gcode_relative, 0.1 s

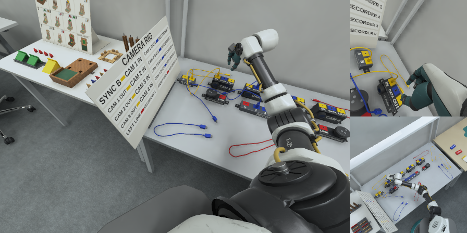R 532 -614 956, 10 -7 -99, 94 -31 12, 15, tips 15 26 124, 15 68 126, 6 43 74, -10 41 65, -21 39 59. Base. Head -29 50. Camera 89 -43 1403, 52 -31 -80, -48 -88 3

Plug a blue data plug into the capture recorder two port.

G91 G1 X-4.9 Y4.6 Z-12.6 A-3.5 B1.2 C5.1 S14.9
